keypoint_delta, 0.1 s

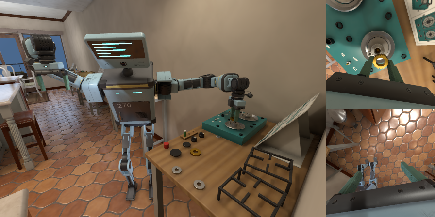R -548 148 724, 0 100 0, -100 0 -6, 110. L 423 373 809, -1 100 0, -1 0 -100, 40. Base. Camera 1343, -1 35 94, 100 2 0

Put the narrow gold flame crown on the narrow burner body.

R500500500 L515507512501500539500500460 B500500500
